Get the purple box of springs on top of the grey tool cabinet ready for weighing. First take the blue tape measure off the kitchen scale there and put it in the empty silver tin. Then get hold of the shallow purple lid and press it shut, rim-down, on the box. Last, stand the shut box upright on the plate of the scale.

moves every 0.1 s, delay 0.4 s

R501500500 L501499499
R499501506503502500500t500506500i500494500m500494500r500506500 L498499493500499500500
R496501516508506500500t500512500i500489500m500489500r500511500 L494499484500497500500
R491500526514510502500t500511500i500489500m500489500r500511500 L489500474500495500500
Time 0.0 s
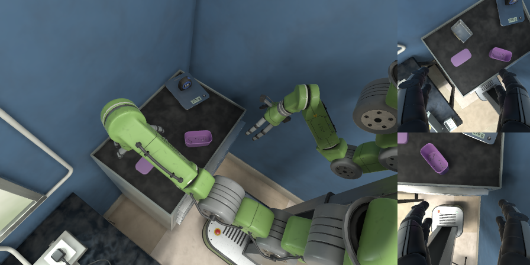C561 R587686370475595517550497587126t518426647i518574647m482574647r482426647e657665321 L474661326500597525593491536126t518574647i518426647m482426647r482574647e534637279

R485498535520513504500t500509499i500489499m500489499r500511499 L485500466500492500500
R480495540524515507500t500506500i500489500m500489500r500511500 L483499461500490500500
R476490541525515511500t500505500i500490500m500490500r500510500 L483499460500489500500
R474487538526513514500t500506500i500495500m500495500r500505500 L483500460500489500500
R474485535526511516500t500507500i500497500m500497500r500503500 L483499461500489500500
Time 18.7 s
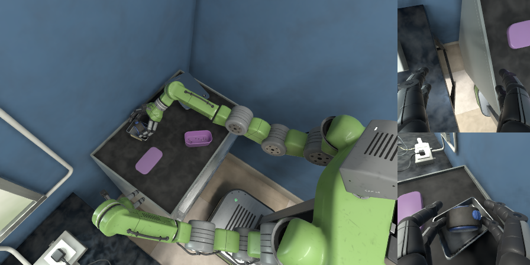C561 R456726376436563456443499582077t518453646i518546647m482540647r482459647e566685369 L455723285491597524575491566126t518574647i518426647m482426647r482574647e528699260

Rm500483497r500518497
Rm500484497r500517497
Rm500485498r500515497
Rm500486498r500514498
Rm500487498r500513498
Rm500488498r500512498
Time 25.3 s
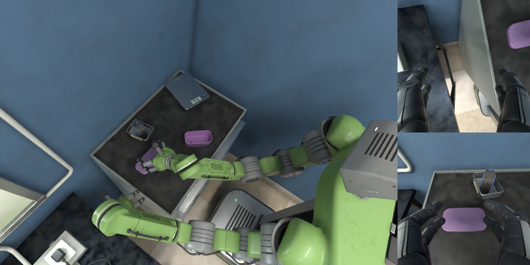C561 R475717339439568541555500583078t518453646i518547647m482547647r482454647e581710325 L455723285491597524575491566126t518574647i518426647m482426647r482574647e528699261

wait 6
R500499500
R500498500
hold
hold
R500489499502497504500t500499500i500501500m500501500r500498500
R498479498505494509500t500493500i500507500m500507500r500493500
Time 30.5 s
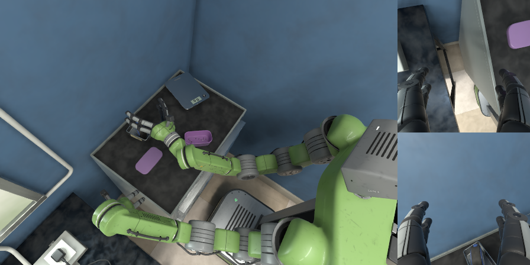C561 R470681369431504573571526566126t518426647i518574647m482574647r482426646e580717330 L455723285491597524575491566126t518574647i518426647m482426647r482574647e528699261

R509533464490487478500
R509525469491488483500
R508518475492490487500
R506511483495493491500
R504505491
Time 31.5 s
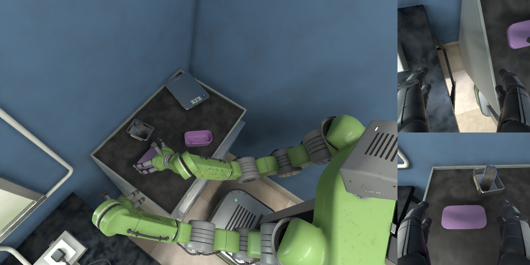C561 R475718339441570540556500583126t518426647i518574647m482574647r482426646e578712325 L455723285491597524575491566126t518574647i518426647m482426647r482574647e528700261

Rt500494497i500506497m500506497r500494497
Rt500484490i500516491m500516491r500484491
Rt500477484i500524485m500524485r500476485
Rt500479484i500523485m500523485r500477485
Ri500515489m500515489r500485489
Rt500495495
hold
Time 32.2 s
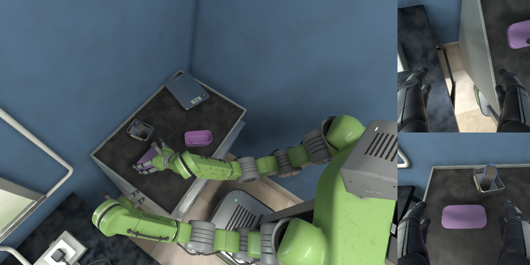C561 R475717339441571539556500583126t518420643i518580644m482580644r482421644e578712325 L455723285491597524575491566126t518574647i518426647m482426647r482574647e528699261

hold
R496507504t500504503i500499499m500496502r500504503
R491516507t500509507i500493502m500489506r500511506
R491521508t500511510i500491504m500488508r500513509
R493521506499500500500t500512509m500488508r500512508
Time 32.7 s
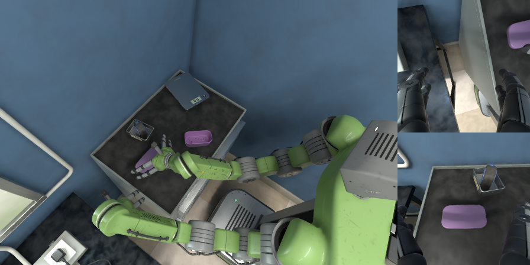C561 R475717339441571540556500583126t518399627i518599632m482602629r482398629e578712325 L455723285491597524575491566126t518574647i518426647m482426647r482574647e528699261

R496520504t500505504i500496502m500490507r500509507
R499518502t500506504i500494503
R501514501t500503501i500493503m500495502r500505502
R501510500t500501501i500497502m500499501r500502501
R501505500t500501500i500499500m500497501r500503501
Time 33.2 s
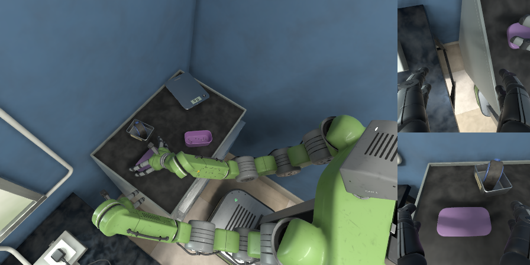C561 R471726342442571539556500583126t518410637i518589637m482590636r482410637e577713327 L455723285491597524575491566126t518574647i518426647m482426647r482574647e528700261

R501502500t500504502i500495503m500492504r500508504
Rt500501501i500500501m500501500r500499500
Rt500501501i500499501m500498501r500502501
Rt500499500i500502499m500504498r500496498
hold
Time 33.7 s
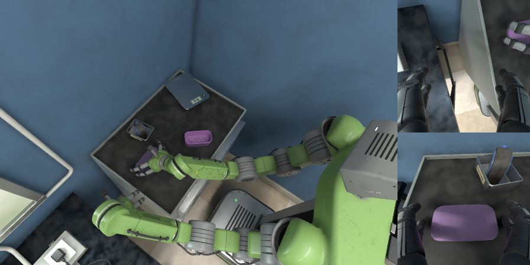C561 R470733342441571539556500583126t518415640i518584640m482583641r482417641e578716327 L455723285491597524575491566126t518574647i518426647m482426647r482574647e528699261

Rt500502501i500498501m500499501r500502501
R502500501t500508505i500492505m500492505r500509505
R502501501501500500500t500513506i500489506m500489505r500512505
R502501501t500511504i500490504m500488503r500511503
R502501500t500508501i500489502m500490501r500510501
Rt500504500i500494500m500498501r500503501
Ri500496500r500502502
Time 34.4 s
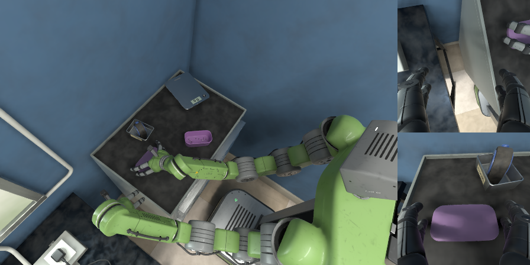C561 R470733342441571539556500583126t518419642i518581642m482580643r482421643e578716327 L455723285491597524575491566126t518574647i518426647m482426647r482574647e528699261

Rm500494502r500507502
R502500500500501500500t500495500i500494502m500487503r500513504
R503492501t500499501i500488503m500481504r500519504
R507483501500503500500t500502502i500485503m500478505r500522505
R520474503500508500500
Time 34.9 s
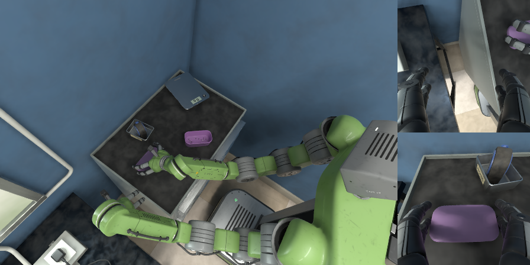C561 R470733342441571540556500583119t518432646i518567646m482575645r482425645e579717327 L455723285491597524575491566126t518574647i518426647m482426647r482574647e528700261

R534472504500512500500t500503501e506499495
R542473505500516500500e508501494
R546477506500519500500
R546481507500520500500
R545484508500520499500
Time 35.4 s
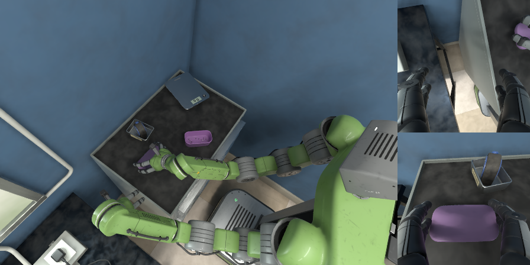C561 R474727343444571543561500580105t518432648i518553649m482572645r482427645e579715326 L455723285491597524575490566126t518574647i518426647m482426647r482574647e528699261

R545485509500521499500
R546487510501521499500
R547489511501520499500
R547491512500519499500
R543495514500517499500
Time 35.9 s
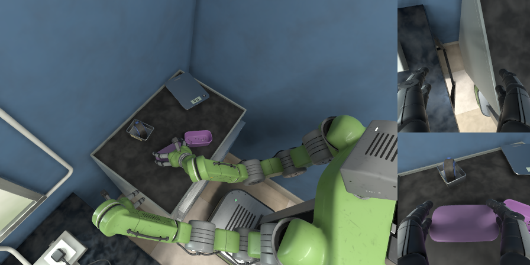C561 R498716347460571558583501556102t518434648i518551650m482572645r482427645e585715324 L455723285491597524575490566126t518574647i518426647m482426647r482574647e528699261

R537500516500514500500
R525505516500510500500
R514507514500507499500
R507505509
R503502504
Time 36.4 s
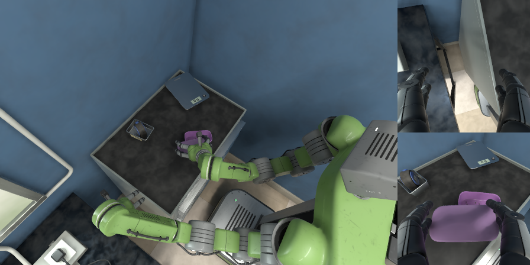C561 R522711354482571568597500526102t518434648i518551650m482572645r482427645e595711325 L455723285491597524575490566126t518574647i518426647m482426647r482574647e528699261

hold
R502500501
hold
Re503491500
Re503490500
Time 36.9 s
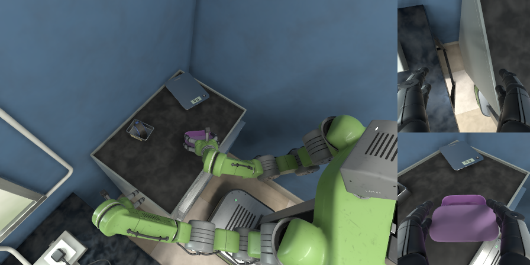C561 R529714360489571570599500515102t518434648i518551650m482572645r482427645e600711328 L455723285491597524575490566126t518574647i518426647m482426647r482574647e528699261

hold
hold
hold
R501503509504500503500
R501507518507501505500
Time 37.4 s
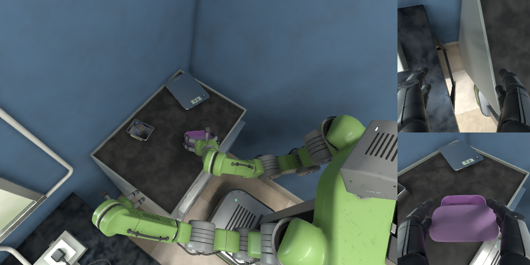C561 R529714360489571570599500515102t518434648i518551650m482572645r482427645e601710328 L455723285491597524575491566126t518574647i518426647m482426647r482574647e528700261

R502509520508501506500
R502509517508500506500
R502508512506500505500
R502507508504500503500
R501506505
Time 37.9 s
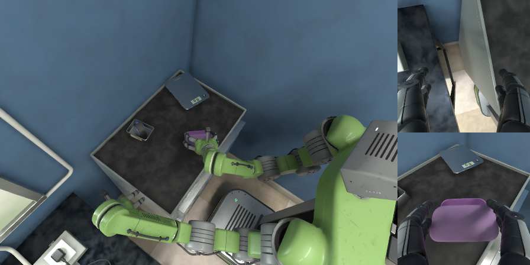C561 R529715364487567574599503515102t518434648i518551650m482572645r482427645e601715329 L455723285491597524575491566126t518574647i518426647m482426647r482574647e528700261

R501504503
R501502503
R501500504
R499499503
R497499502
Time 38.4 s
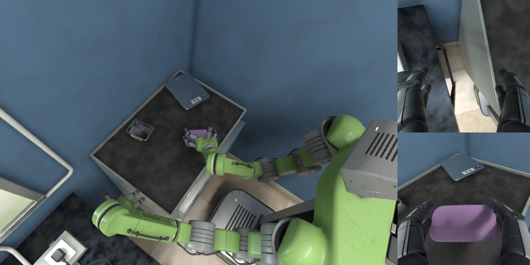C561 R529719370483559579599508515102t518434648i518551650m482572645r482427645e605723330 L455723285491597524575491566126t518574647i518426647m482426647r482574647e528700261

R497501502496500497500
R498503502492500495500
R499503502491500495500
R500503502493500496500
R501502502496500498500
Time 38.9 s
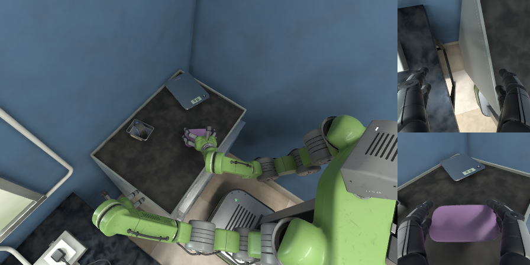C561 R528720371483558579599508515102t518434648i518551650m482572645r482427645e604723330 L455723285491597524575491566126t518574647i518426647m482426647r482574647e528700261

R501500501498500499500
hold
hold
hold
hold
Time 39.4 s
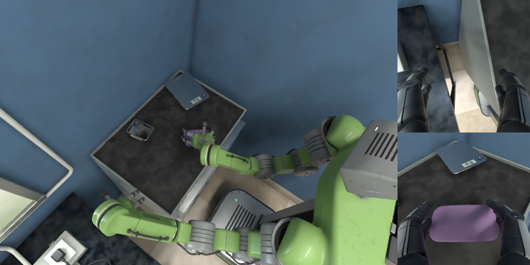C561 R527722372488569572599502514102t518434648i518551650m482572645r482427645e600719332 L455723285491597524575491566126t518574647i518426647m482426647r482574647e528700261

hold
hold
hold
hold
Rt500498500i500503500m500483505r500517505
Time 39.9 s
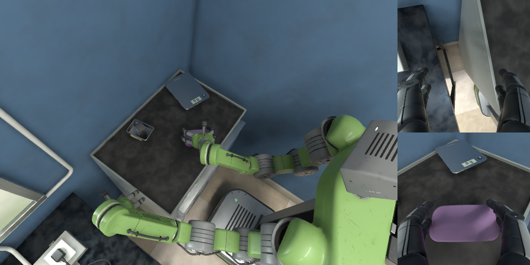C561 R527722372489569571599502514102t518434648i518551650m482572645r482427645e600719332 L455723285491597524575491566126t518574647i518426647m482426647r482574647e528700261

Rt500491497i500517497m500496502r500505502
Rt500484493i500529492m500508497r500492497
Rt500484492i500529491m500512495r500489495
Rm500512494r500488494
Rm500507496r500493496
Rm500502499r500498499
hold
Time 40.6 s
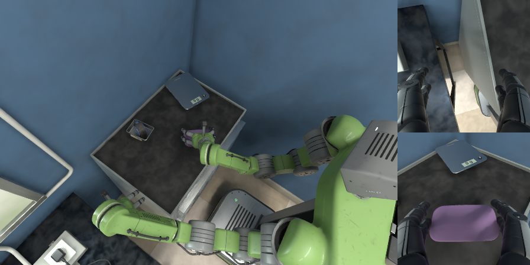C561 R527722372489569571599502514124t518425646i518565648m482574645r482426645e600719332 L455723285491597524575491566126t518574647i518426647m482426647r482574647e528699261

Rt500501500
hold
hold
hold
hold
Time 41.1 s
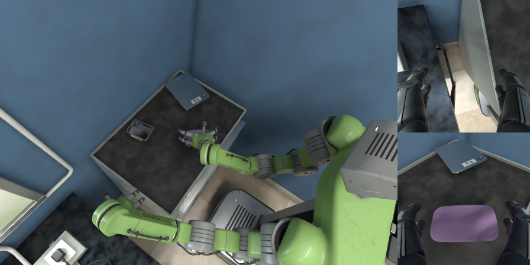C561 R527722372489569571599502514126t518415640i518584641m482585640r482416640e600719332 L455723285491597524575491566126t518574647i518426647m482426647r482574647e528700261

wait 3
R501498500
R502495500
R502492500
R501491500
R501492500
hold
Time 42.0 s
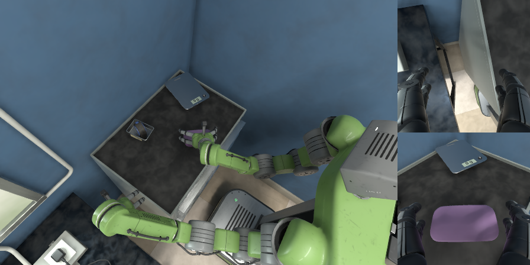C561 R527722372489569571599502514126t518416640i518584641m482585640r482416640e600718332 L455723285491597524575491566126t518574647i518426647m482426647r482574647e528700261

hold
R501499501t500499500i500498501m500498501
R501498500500499499500t500505503i500493504m500493504r500505503
R502497499t500511507i500487506m500487506r500511506
R502498499500499499500t500511506i500488505m500488505r500511506
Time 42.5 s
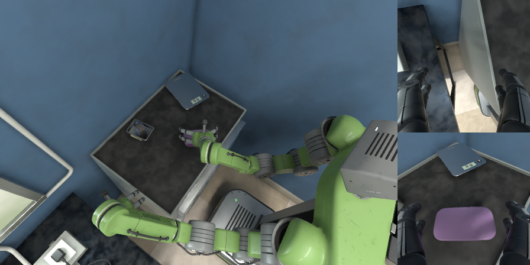C561 R527719372489569571599502514126t518416640i518584641m482585640r482416640e599716332 L455723285491597524575491566126t518574647i518426647m482426647r482574647e528700261

Rt500509504i500489503m500489503r500510504
Rt500507501i500490501m500491501r500509502
Rt500505500i500488500m500488500r500512500
R501500500t500505500i500489500m500488500r500512500
R501502500t500506500i500490500m500489500r500511500
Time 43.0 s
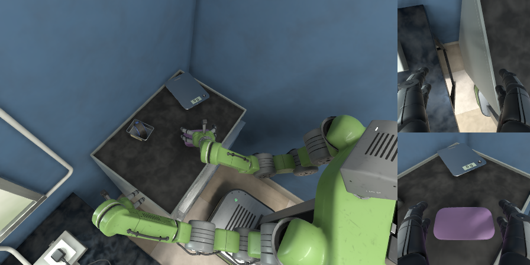C561 R527718372489569571599500516126t518426646i518572646m482573646r482425645e599716332 L455723285491597524575491566126t518574647i518426647m482426647r482574647e528699261

R502505500t500510500i500495500m500495500r500505500
R502507500t500510500i500497500m500497500r500505500
R501510500t500507500i500499500r500501500
R501514500t500499501i500492501m500492501r500508501
R501520500t500503501i500487500m500486501r500515501
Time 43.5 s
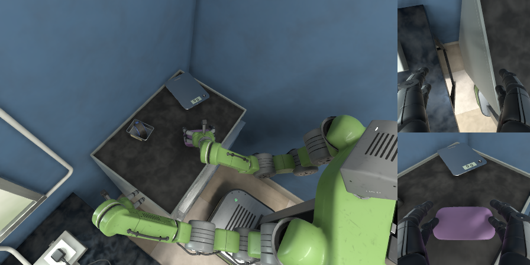C561 R527719372489569571599500516105t518436647i518556647m482556646r482442647e599716332 L455723285491597524575491566126t518574647i518426647m482426647r482574647e528699261

R501524500t500507501i500484500m500482501r500520501
R501529500t500509500
R500532500t500500499i500510500m500498502r500504501
R499502502500500500500t500498499i500512500m500497502r500506501 L499501502
Rm500496502r500508501
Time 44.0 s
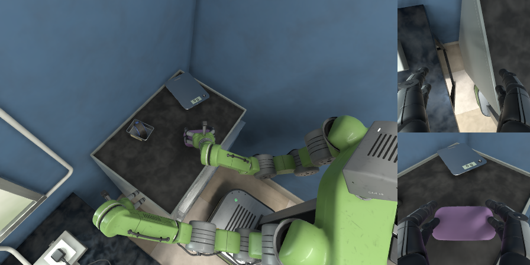C561 R527720372488568572599501516086t518444648i518546647m482556645r482442646e599718332 L456723284491597524575491566126t518574647i518426647m482426647r482574647e528700261

R499502504i500504499r500508501
hold
Rm500495501
hold
R501501500m500495501
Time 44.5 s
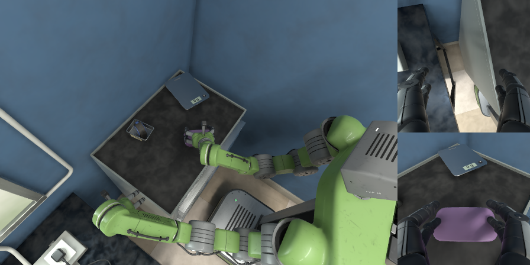C561 R526720372488568573599500516088t518447647i518551647m482555646r482446646e599718332 L455723285492597524575490566126t518574647i518426647m482426647r482574647e528700261

hold
R501500501
R501497501m500495501
R501494500
R501494500m500499500r500499500
R502496500m500502499r500498499
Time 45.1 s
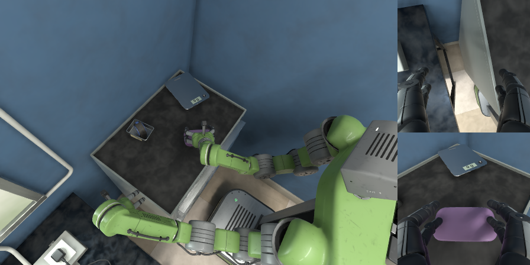C561 R526720372488568573599500516089t518447647i518552647m482554647r482448647e599718332 L456723285491597524575491566126t518574647i518426647m482426647r482574647e528700261

Rr500498500
Rr500498500
hold
Rm500501500
Rt500499500i500501500m500502500r500499500
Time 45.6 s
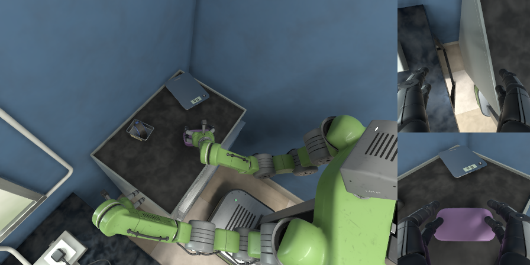C561 R526718372488568573599501516089t518447647i518552647m482550647r482449647e599717332 L455723285491597524575491566126t518574647i518426647m482426647r482574647e528700261

R501500500499500500500t500494500i500507500m500507500r500493500
R501500500498501500500t500488500i500513500m500512500r500488500
Rt500484500i500517500m500516500r500484500
R502499501499501499500t500484499i500518499m500518499r500482499
R502499501498501499500t500484495i500518495m500518495r500482495
R501499500498501500500t500487495i500513494m500514494r500486494
R501500500t500489495
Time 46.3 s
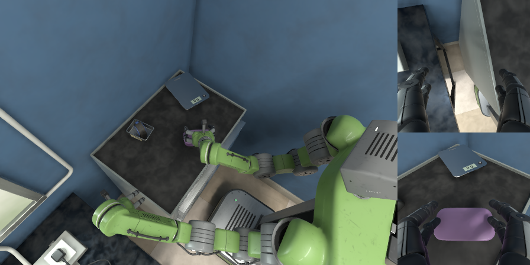C561 R526718372488568572599501516096t518444647i518556647m482556647r482444647e599716332 L455723285491597524575491566126t518574647i518426647m482426647r482574647e528700261

R501501500499500500500
R501506500t500499499i500502499
R501511500
R502512500
R502508500
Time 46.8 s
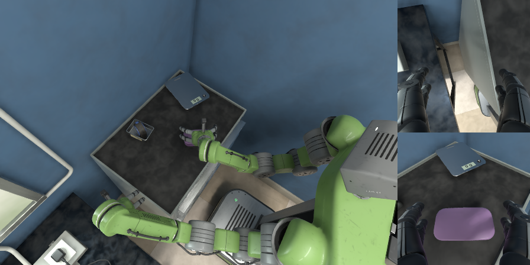C561 R526718372490570570599500514126t518419643i518581642m482581642r482419643e598715332 L455723285491597524575491566126t518574647i518426647m482426647r482574647e528700261

R501504500
R501502500
hold
hold
R502501500t500503502i500499501m500499501r500502502
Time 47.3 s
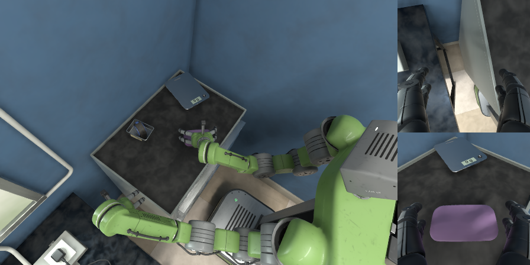C561 R526723372490571570599500514126t518416641i518584641m482584641r482416641e599718333 L455723285491597524575491566126t518574647i518426647m482426647r482574647e528700261

R502502501t500508505i500494504m500494504r500508505
Rt500513505i500489506m500489506r500513506
R501500500i500488505m500488505r500515504
Rt500508501i500488503m500488503r500512502
Rt500502500m500501499r500497499
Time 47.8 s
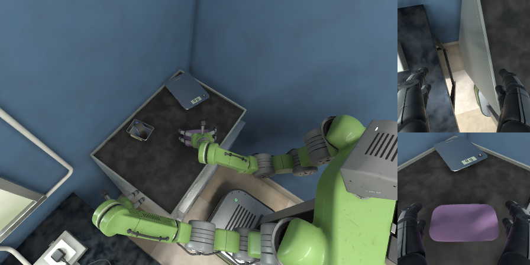C561 R526723372490571570599500514126t518416641i518584641m482584641r482416641e599718333 L455723285491597524575491566126t518574647i518426647m482426647r482574647e528700261

Rt500501500i500495500m500503499
Rt500502500
Rt500497501i500494501m500486504r500514503
Rt500500502i500489502m500479505r500520504
Rt500504503i500484503m500475506r500524505
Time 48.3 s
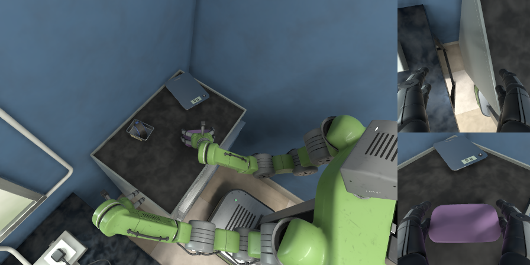C561 R526724372490571570599500514121t518431646i518568647m482575644r482426645e599718333 L455723285491597524575491566126t518574647i518426647m482426647r482574647e528700261

R502498500t500507502i500487502m500477505
R502491501
R501483504i500496500
R498479516500499500500
R495479530
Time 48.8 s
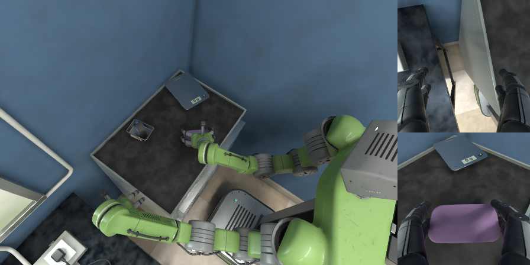C561 R526724372490571570599500514110t518431648i518557648m482573645r482427645e599718333 L455723285491597524575491566126t518574647i518426647m482426647r482574647e528700261

R494482541500498500500
R493485547500497500500t500493497i500517497m500492502r500508502
R492488549501497501500t500497497m500491502r500509502
R492490549501497501500m500489503r500511503
R492492549500496500500m500487503r500513503
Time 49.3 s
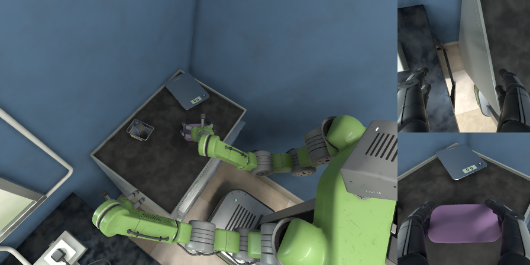C561 R525716379490571570599500514096t518437649i518549649m482573645r482427645e596714335 L456723285491597524575491566126t518574647i518426647m482426647r482574647e528700261

R492493550500496500500m500486504r500514504
R492494550501496501500m500484504r500516504
R492495550501496501500i500501500m500483504r500517504
R492497549500496501500m500481504r500518504
R492499546500497501500m500480504r500520504
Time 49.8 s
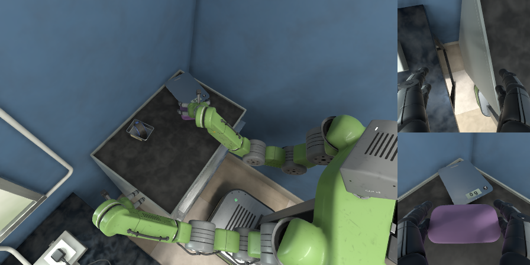C561 R519710405487571569598499520115t518434647i518565647m482574644r482426644e588711347 L455723285491597524575491566126t518574647i518426647m482426647r482574647e528700261

R493501541501497501500m500479505r500521505
R494502534m500478505r500523505
R496503525m500476505r500524505
R497503517500499501500m500475505r500525505
R499502509m500474505r500527505
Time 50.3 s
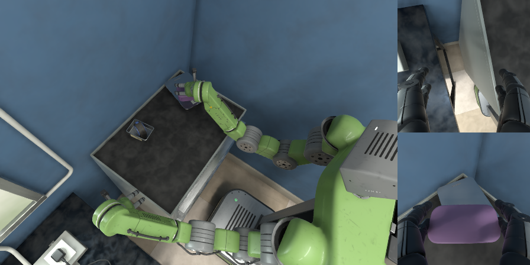C561 R514709431483571568597499525117t518434646i518566646m482573644r482427644e583706361 L455723285491597524575491566126t518574647i518426647m482426647r482574647e528700260

R500501504m500472506r500528506
Rm500471506r500529506
Rm500469506r500531506
Rm500468506r500532506
Rm500467506r500534506
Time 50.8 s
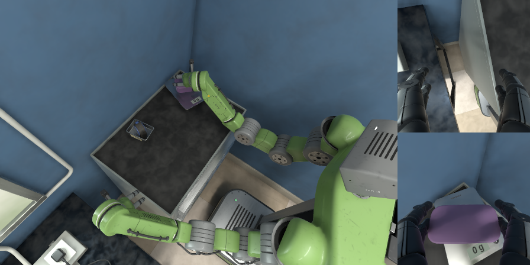C561 R511710444481571568596500527117t518434646i518566646m482573644r482427644e581704368 L455723285491597524575491566126t518574647i518426647m482426647r482574647e528700260

Rm500465505r500535505
Rm500464505r500536505
R500501503m500463505r500537505
R498505511m500461505r500539505
R496508516m500460505r500540505
R496510516501499500500m500459505r500541505
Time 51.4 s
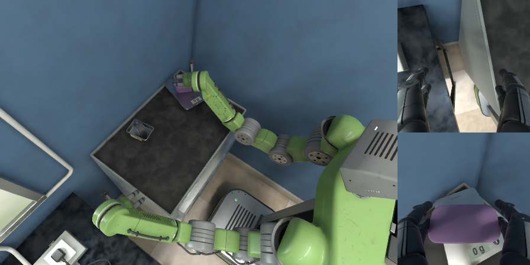C561 R511711444481571568596500528117t518434646i518566646m482573644r482427644e581704368 L456723285491597524575491566126t518574647i518426647m482426647r482574647e528700260

R498511511m500458505r500542505
R500512505m500456504r500543504
R501510501500500501500m500455504r500545504
R501507500m500454504r500546504
R501504500m500452504r500547504
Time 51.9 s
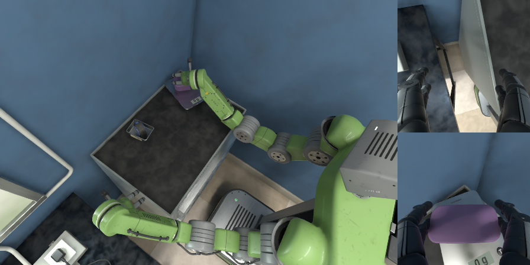C561 R509714450481571568596499528117t518434646i518566646m482573644r482428645e580703370 L455723285491597524575491566126t518574647i518426647m482426647r482574647e528700260

R501502500m500451504r500548504
Rr500549503
R502500499
hold
hold
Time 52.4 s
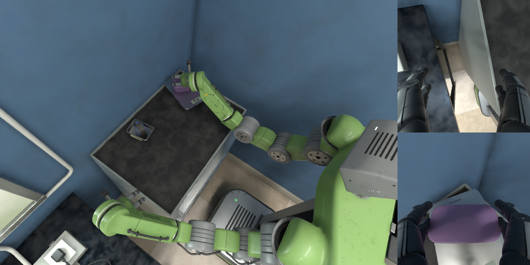C561 R508719451480570568596500528117t518434646i518566646m482573644r482428645e581705371 L456723285491597524575491566126t518574647i518426647m482426647r482574647e528700260

hold
hold
hold
hold
hold
Rt500497500i500503500m500453505r500546505
